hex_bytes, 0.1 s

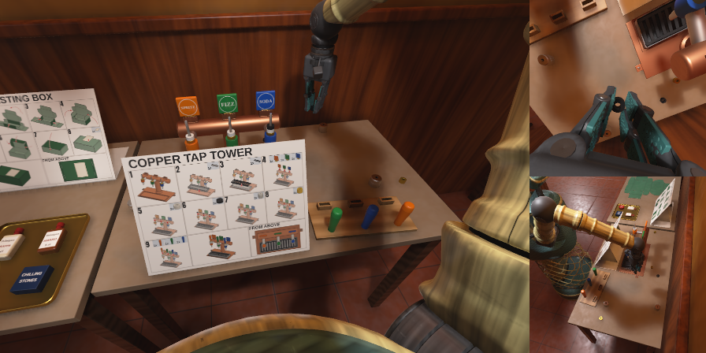R 159 366 717, 0 100 0, -85 0 52, 18. Base. Camera 1321, 0 69 72, 100 0 0

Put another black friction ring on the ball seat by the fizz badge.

8F58607787FB805754FFF800800800
